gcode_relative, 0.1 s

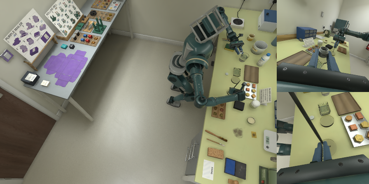R 408 -252 883, 1 71 -71, 100 0 1, 5. L 401 85 975, 43 -90 -6, -90 -43 0, 24. Base. Camera -57 -1132 2184, -22 42 -88, 94 32 -8

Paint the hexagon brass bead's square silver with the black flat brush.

T1 G91 G1 X0.0 Y0.4 Z-1.5 A0.0 B0.0 C0.0 S0.5
T2 G91 G1 X0.0 Y0.0 Z0.0 A0.0 B0.0 C0.0 S0.1
